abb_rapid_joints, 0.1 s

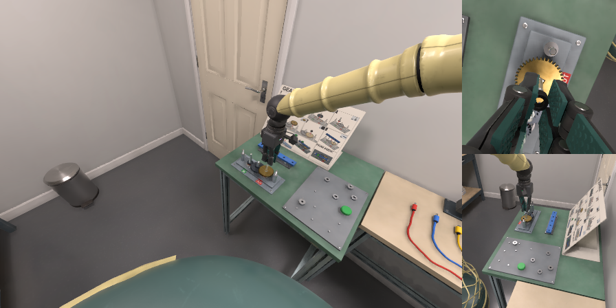R joints 125 -6 55 96 -51 -55 -7, 620 252 125, 0 0 -100, -99 10 0, 13. Torso joints 655. Camera 114 53 640, 57 45 -69, 63 -78 0
MoveAbsJ [125.1,-5.9,54.8,95.8,-51.0,-54.9,-6.7], vmax, fine, tool0;
g_MoveTo 12.9;
Set_torso [654.8];

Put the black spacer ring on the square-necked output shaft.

MoveAbsJ [124.7,-6.3,54.2,95.9,-51.4,-53.5,-6.0], vmax, fine, tool0;
g_MoveTo 0.0;
